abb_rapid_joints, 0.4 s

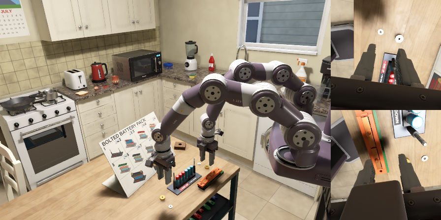R joints -31 48 22 85 0 25 -41, 425 28 110, -1 0 -100, 95 -31 -1, 44. L joints 12 49 17 74 0 39 -121, 528 292 163, -1 0 -100, 95 -31 0, 36. Torso joints 878. Base. Camera 120 986 831, 44 -80 -40, -88 -46 -5
T_ROB_R: MoveAbsJ [-30.7,48.4,22.4,84.9,0.3,24.5,-41.4], vmax, fine, tool0;
T_ROB_R: g_MoveTo 43.9;
T_ROB_L: MoveAbsJ [12.4,49.4,17.4,74.0,0.0,39.4,-120.6], vmax, fine, tool0;
T_ROB_L: g_MoveTo 35.9;
Set_torso [878.0];
Set_base [0.0,0.0,0.0];

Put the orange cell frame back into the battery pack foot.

T_ROB_R: MoveAbsJ [-30.6,49.3,27.8,89.0,0.5,14.4,-41.7], vmax, fine, tool0;
T_ROB_L: MoveAbsJ [12.4,49.3,17.5,74.1,0.0,39.3,-120.5], vmax, fine, tool0;
Set_base [0.0,0.1,0.0];
